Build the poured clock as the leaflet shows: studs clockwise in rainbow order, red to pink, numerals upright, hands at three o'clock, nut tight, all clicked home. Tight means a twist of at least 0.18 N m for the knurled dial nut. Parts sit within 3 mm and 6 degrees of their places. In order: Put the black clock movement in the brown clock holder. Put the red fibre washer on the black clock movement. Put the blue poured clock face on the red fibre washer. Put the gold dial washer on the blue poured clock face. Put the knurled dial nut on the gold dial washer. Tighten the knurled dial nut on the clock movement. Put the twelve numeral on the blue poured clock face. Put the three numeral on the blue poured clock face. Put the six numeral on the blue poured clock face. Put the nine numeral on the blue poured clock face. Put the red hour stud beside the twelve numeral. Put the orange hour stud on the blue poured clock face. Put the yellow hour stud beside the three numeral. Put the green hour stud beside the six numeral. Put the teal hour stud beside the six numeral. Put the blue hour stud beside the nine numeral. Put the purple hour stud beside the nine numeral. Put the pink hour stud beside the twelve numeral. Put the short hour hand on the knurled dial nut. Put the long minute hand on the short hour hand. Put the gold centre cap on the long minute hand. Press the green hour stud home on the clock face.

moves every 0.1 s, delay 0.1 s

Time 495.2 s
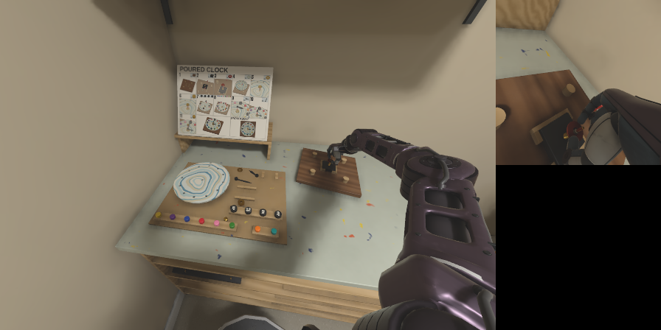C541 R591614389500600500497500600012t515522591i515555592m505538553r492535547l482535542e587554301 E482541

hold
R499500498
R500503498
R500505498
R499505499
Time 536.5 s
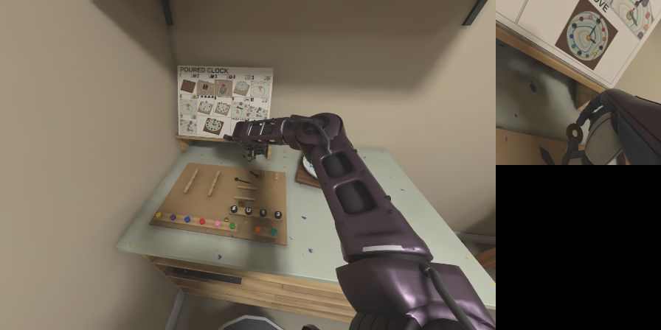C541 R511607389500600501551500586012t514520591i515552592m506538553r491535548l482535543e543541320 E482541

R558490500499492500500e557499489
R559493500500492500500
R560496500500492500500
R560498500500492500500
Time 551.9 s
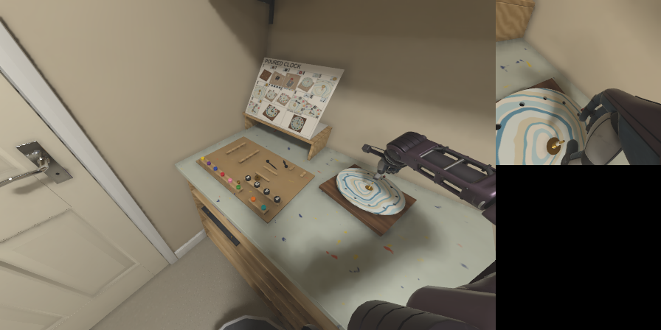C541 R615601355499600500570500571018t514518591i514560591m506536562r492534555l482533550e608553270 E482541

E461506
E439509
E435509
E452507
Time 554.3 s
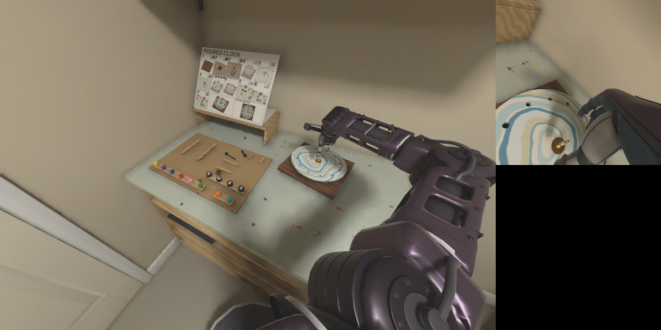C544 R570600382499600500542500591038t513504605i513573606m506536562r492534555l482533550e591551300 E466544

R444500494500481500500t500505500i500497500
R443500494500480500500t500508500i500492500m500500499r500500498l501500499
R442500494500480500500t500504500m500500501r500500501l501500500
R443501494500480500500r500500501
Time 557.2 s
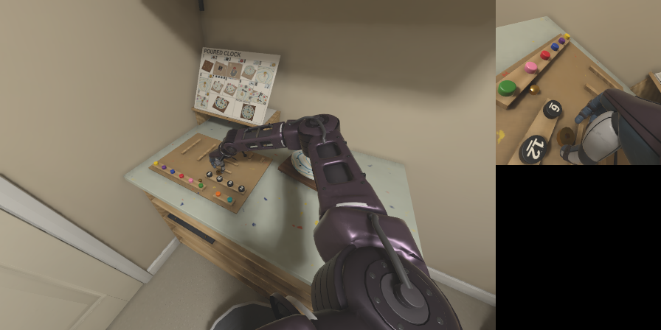C544 R468621373500600500423500563022t513515605i513563605m505536562r492534555l482533550e541553330 E466544

hold
hold
Rt500504500i500496500
Rt500505500i500495500
Rt500505500
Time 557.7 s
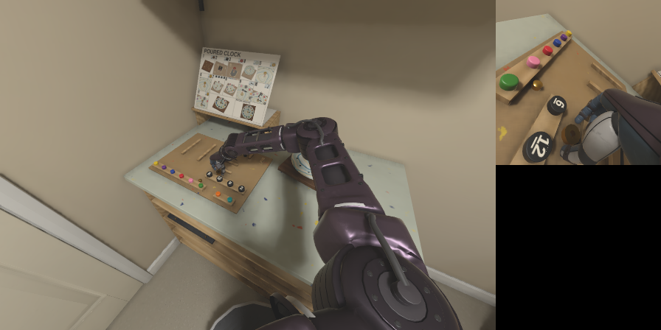C544 R468623373499600500423500563020t513517605i513562605m505536562r492534555l482533550e541553330 E466544

Rt500505500i500495500
Rt500504500i500495500
Rt500504500i500495500
Rt500504500i500494500
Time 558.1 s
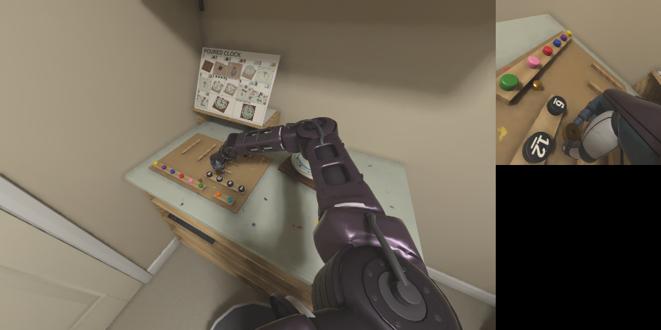C544 R468623373499600500423500563012t513522605i513557606m505536562r492534555l482533550e541553330 E466544

Rt500503499i500496499
Rt500507498i500492498m501500498r500500499l500500499
Rt501512497i502487496m501500497r500500497l500500498
Rt501512496
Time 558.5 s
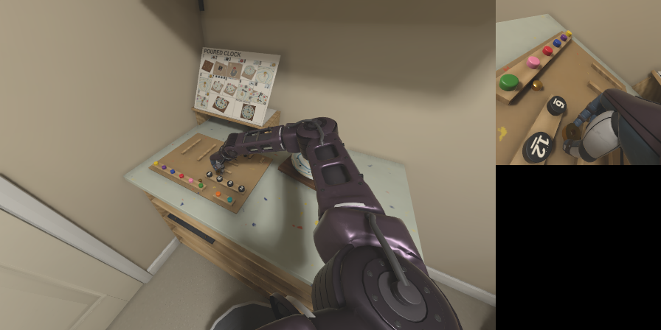C544 R468623373499600500423500563010t513523604i513556606m505536561r492534554l482533549e541553330 E466544

Rt501513496i502487496m500500497l500500498
Rm500500497r500500498l501500498
Rt501512497r500500498
Rm500500497r500500498l500500498
hold
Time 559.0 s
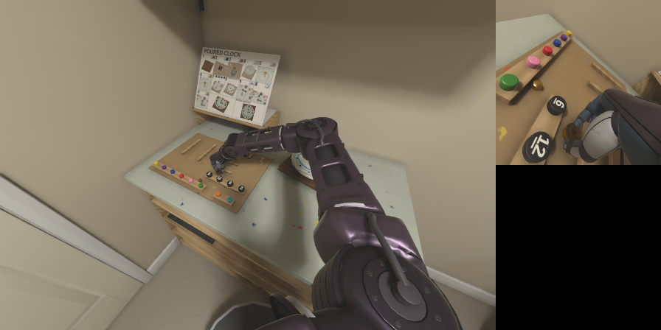C544 R468623373499600500423500563010t513523604i513555605m506536557r492534551l483533546e541553330 E466544

R500497499m500500497r500500498l500500498
R500491499
R502480499
R508468499500503500500t501513497m500501499r500501498l500501499
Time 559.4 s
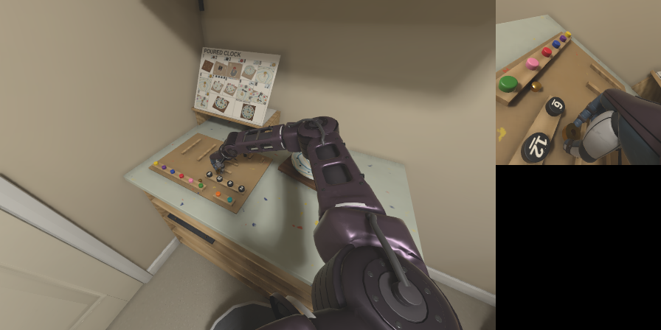C544 R468620373500600500423500563010t513523604i513555605m506536554r492533549l482533544e542552330 E466544

R518461500500505500500e520479496
R532462502500507500500e531480492
R544469503500507499500e539486488
R552477503499507499500e543494485
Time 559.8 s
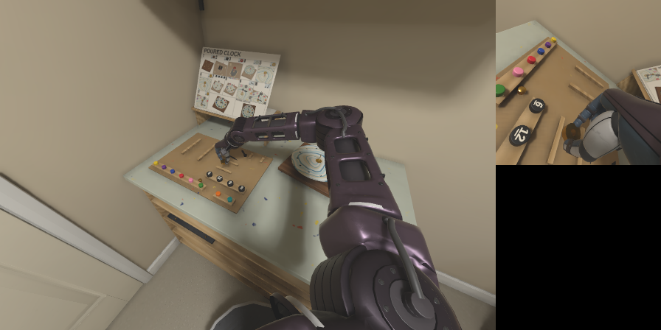C544 R480605374500600500428500570010t512523605i513555605m506537553r492534548l482534543e554544327 E466544

R555484503499507500500e543497482
R556489503500507500500m500501499r500501499l500501499
R557492503500507500500
R557494503500508499500
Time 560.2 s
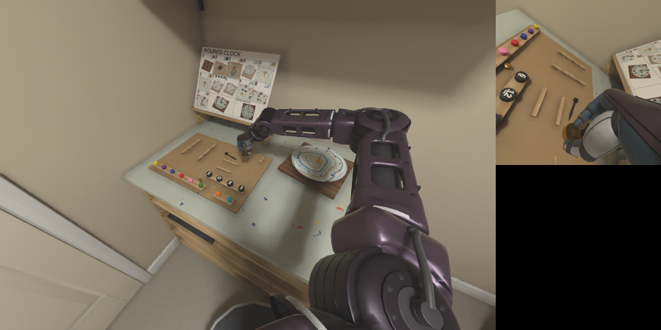C544 R502600376499600500435500576011t512523605i513555605m506538553r492535547l482535543e570544319 E466544

R557496503500508499500
R557497504500507500500
R557499504500507500500
R557499504500507499500
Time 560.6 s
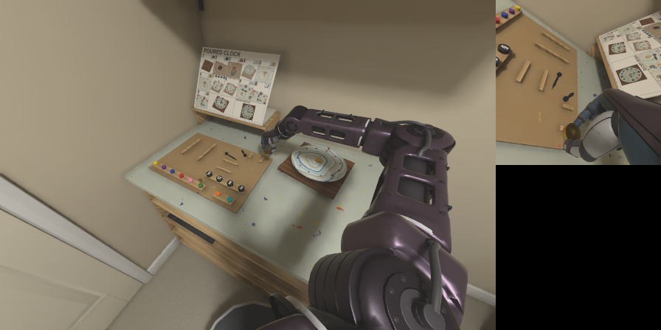C544 R525599377499600500444500583011t512523605i513555605m506538552r492535547l482535542e583548309 E466544

R557499504500508499500
R557500504500508499500
R557500504500508500500
R556500503500507500500
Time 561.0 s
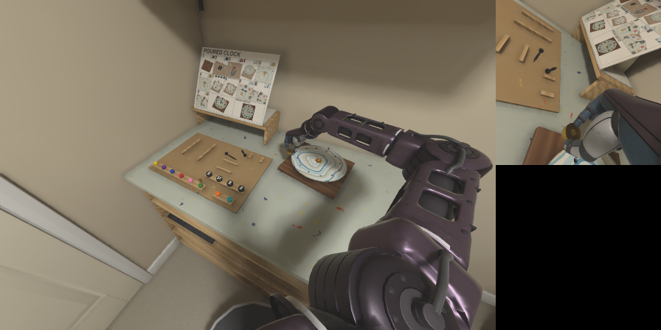C544 R547599379500600500453500588011t512523605i513555605m506538552r492535547l482535542e591551301 E466544

R556500503500507500500
R556502504500507499500
R550506504500507499500
R537509502500505499500
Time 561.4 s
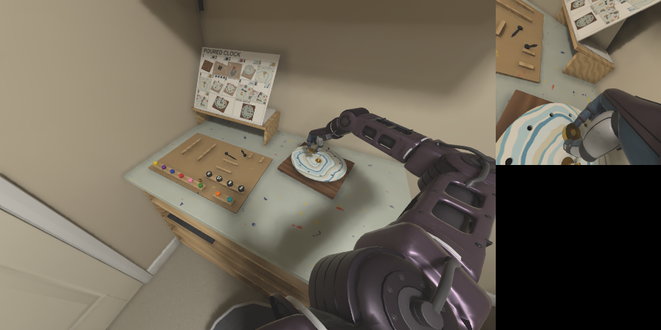C544 R569601381499600500461500592011t512523605i513555605m506538552r492535547l482535542e594553295 E466544

R523510501500504499500
R510506500
R502502500
hold
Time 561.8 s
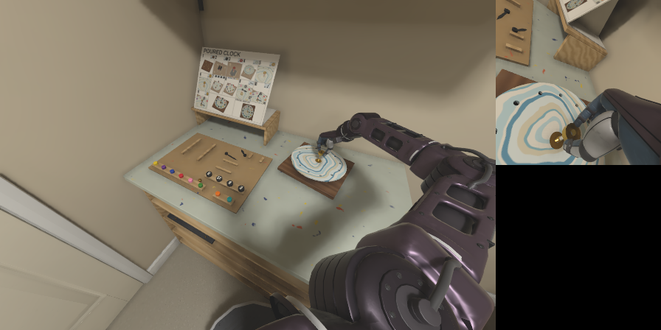C544 R576603381500600500465500593011t512523605i513555605m506538552r492535547l482535542e595553295 E466544

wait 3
R498499500
hold
Rt502513496r499501500
hold
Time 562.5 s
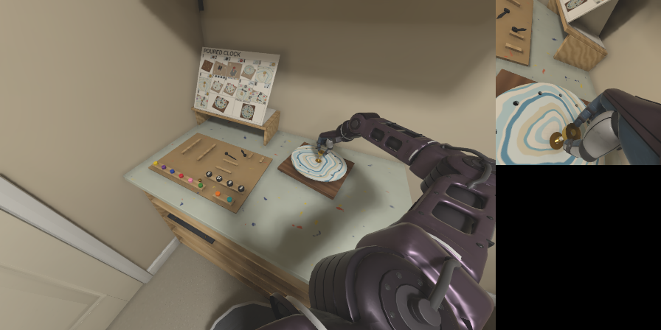C544 R576603382500600500464500593011t512523605i513555605m506538552r492535547l482535542e595553295 E466544

hold
R499500500
R499502500
R499505500
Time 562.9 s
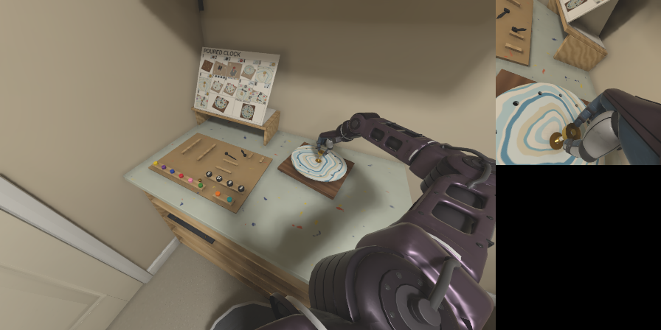C544 R576604382500600500465500593011t513523604i513555605m506538552r491536547l482535542e595553295 E466544

R499507500
R499508500
R500508499
R500509499
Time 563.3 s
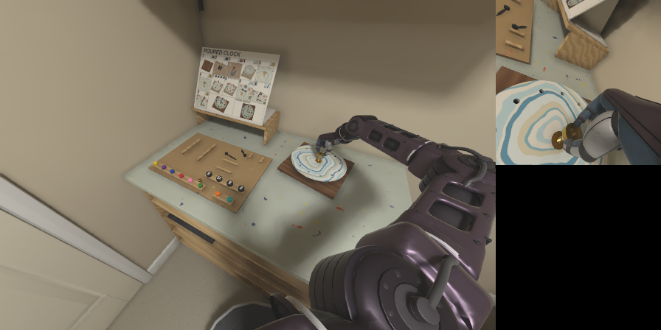C544 R576607382500600500464500593011t513523604i513555605m506538552r491536547l482535542e594553296 E466544

R499508499
R499505499
hold
hold
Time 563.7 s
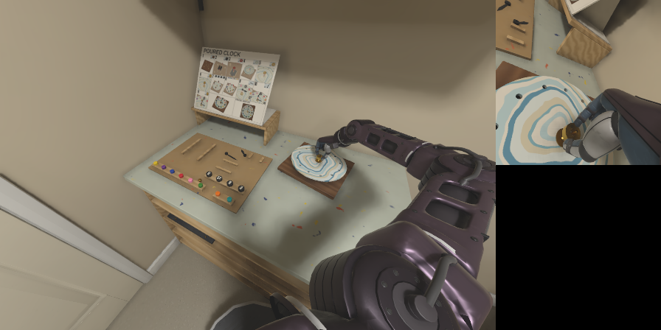C544 R576610382500600500464500593011t513523604i513555605m506538552r491536547l482535542e594553296 E466544

hold
R499500499500500501500
R499501499
R499503499
R499503500
